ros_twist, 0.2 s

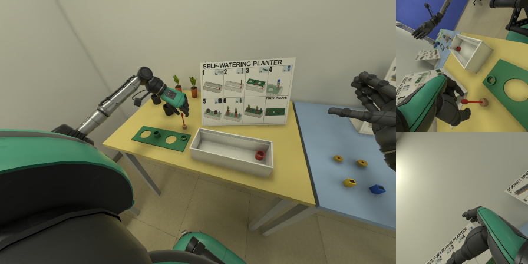R 576 -101 285, 27 95 14, 86 -31 41, 96, tips 15 -12 123, 21 106 124, 4 106 125, -13 107 122, -28 104 102. L 506 406 97, 33 3 -94, -10 99 0, 18, tips 15 -23 124, 15 -70 125, 6 -43 74, -10 -40 66, -21 -39 59. Base. Head 32 38. Camera 135 46 480, 56 42 -71, 53 -84 -8

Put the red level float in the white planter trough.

right_twist: {linear: {x: 0.000, y: 0.000, z: 0.000}, angular: {x: 0.00, y: 0.00, z: 0.00}}
right_gripper: {position: 0.096}
right_thumb: {thumb_x: 0.000, thumb_y: 0.000, thumb_z: 0.000}
right_index: {index_x: 0.000, index_y: 0.000, index_z: 0.000}
right_middle: {middle_x: 0.000, middle_y: 0.000, middle_z: 0.000}
right_ring: {ring_x: 0.000, ring_y: 0.000, ring_z: 0.000}
right_little: {little_x: 0.000, little_y: 0.000, little_z: 0.000}
left_twist: {linear: {x: 0.000, y: 0.000, z: 0.000}, angular: {x: 0.00, y: 0.02, z: -0.01}}
left_gripper: {position: 0.018}
left_thumb: {thumb_x: -0.001, thumb_y: -0.008, thumb_z: -0.001}
left_index: {index_x: 0.000, index_y: 0.000, index_z: 0.000}
left_middle: {middle_x: 0.000, middle_y: 0.000, middle_z: 0.000}
left_ring: {ring_x: 0.000, ring_y: 0.000, ring_z: 0.000}
left_little: {little_x: 0.000, little_y: 0.000, little_z: 0.000}
cmd_vel: {linear: {x: 0.000, y: 0.000}, angular: {z: 0.00}}
head: {pan: 0.00, tilt: 0.00}
